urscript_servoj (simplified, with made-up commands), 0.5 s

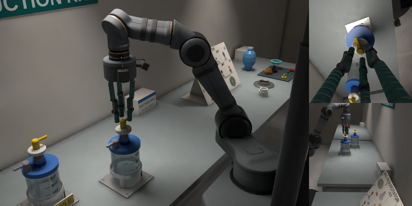R joints 36 -72 21 59 -42 123 -118, 479 129 264, 1 1 -100, -92 -38 -1, 32. Torso joints 654. Camera -172 782 740, 56 -71 -42, -79 -61 -2
servoj([0.6201, -1.2648, 0.3714, 1.0314, -0.7377, 2.1415, -2.0595])
rq_move(191)
set_torso([0.654])

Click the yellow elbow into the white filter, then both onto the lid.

servoj([0.7701, -1.5714, 0.0882, 1.2266, -0.7384, 1.9408, -1.8091])
rq_move(73)
